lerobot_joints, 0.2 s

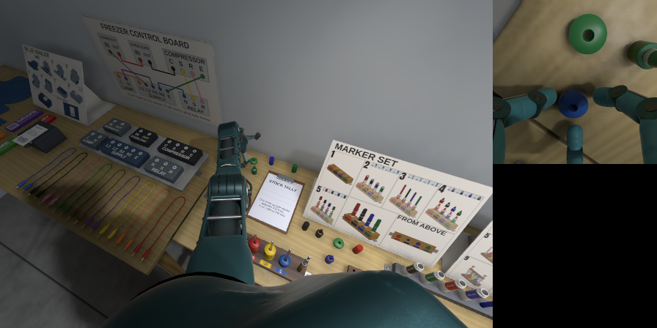R joints 32 52 35 -12 -48 -161, 592 -342 805, 0 0 -100, -69 72 1, 44, tips 0 -31 153, 26 15 153, -26 15 152. Torso joints 638. Base. Head -35 52. Camera 92 -43 1526, 50 -35 -79, -57 -82 0
{"j1.pos": 32.1, "j2.pos": 51.6, "j3.pos": 34.8, "j4.pos": -12.0, "j5.pos": -48.3, "j6.pos": -161.1, "grip.pos": 30, "thumb_x.pos": 0.0, "thumb_y.pos": -30.6, "thumb_z.pos": 152.8, "index_x.pos": 26.4, "index_y.pos": 15.2, "index_z.pos": 152.6, "middle_x.pos": -26.2, "middle_y.pos": 15.1, "middle_z.pos": 152.3, "t1.pos": 638.4, "forward.pos": 0.0, "left.pos": 0.0, "turn_left.pos": 0.0, "pan.pos": -34.9, "tilt.pos": 52.0}

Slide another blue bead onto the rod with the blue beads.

{"j1.pos": 32.1, "j2.pos": 52.4, "j3.pos": 30.9, "j4.pos": -12.7, "j5.pos": -45.0, "j6.pos": -160.0, "grip.pos": 24, "thumb_x.pos": 0.0, "thumb_y.pos": -24.1, "thumb_z.pos": 152.8, "index_x.pos": 20.9, "index_y.pos": 12.2, "index_z.pos": 152.6, "middle_x.pos": -21.7, "middle_y.pos": 12.6, "middle_z.pos": 152.3, "t1.pos": 638.4, "forward.pos": 0.0, "left.pos": 0.0, "turn_left.pos": 0.0, "pan.pos": -34.8, "tilt.pos": 52.0}
